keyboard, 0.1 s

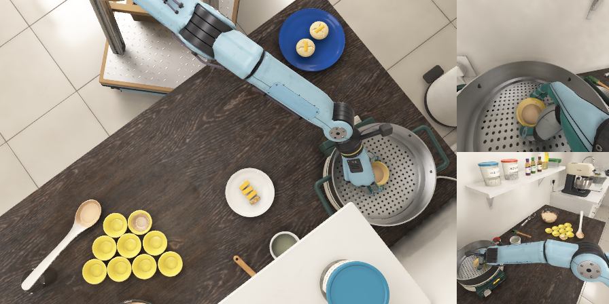R 374 1320 111, 55 83 1, 4 -1 -100, 59, tips 15 11 124, 23 88 126, 6 82 125, -10 41 61, -21 40 55. Camera 1434, -2 99 13, 100 2 0

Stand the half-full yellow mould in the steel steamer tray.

> z2 thumb 0 -1 0 index 0 1 0 middle 0 1 0
